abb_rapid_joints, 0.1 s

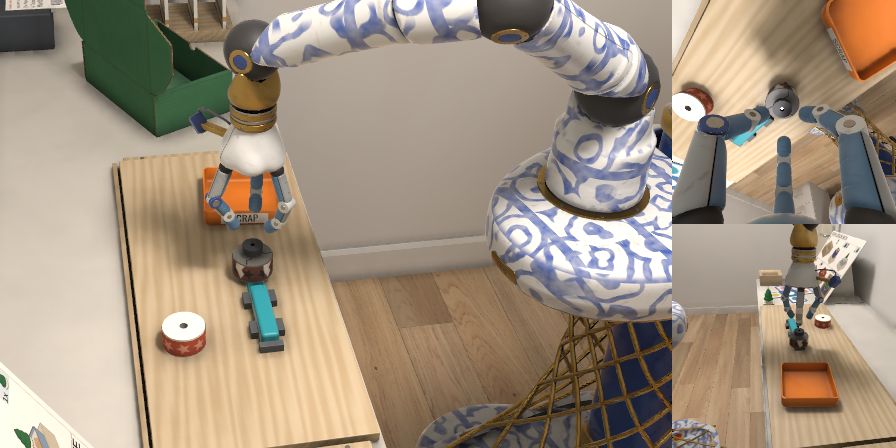R joints -23 50 -59 96 48 63 129, 530 -137 120, 0 0 -100, -100 -1 0, 39, tips 0 -28 146, 24 14 146, -24 14 146. Torso joints 537. Base. Camera 1024 992 1019, -39 -70 -59, -89 45 5
MoveAbsJ [-23.1,50.0,-59.0,96.2,47.7,62.5,128.6], vmax, fine, tool0;
g_MoveTo 39.4;
Set_thumb [0.0,-27.6,146.2];
Set_index [24.0,14.1,146.4];
Set_middle [-24.0,13.9,146.3];
Set_torso [536.7];
Set_base [0.0,0.0,0.0];

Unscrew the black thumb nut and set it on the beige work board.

MoveAbsJ [-22.8,50.8,-58.2,96.4,48.4,61.6,128.3], vmax, fine, tool0;
g_MoveTo 39.9;
Set_thumb [0.0,-27.7,146.2];
Set_index [24.2,14.4,146.5];
Set_middle [-24.2,14.5,146.5];
Set_base [0.2,0.2,0.0];
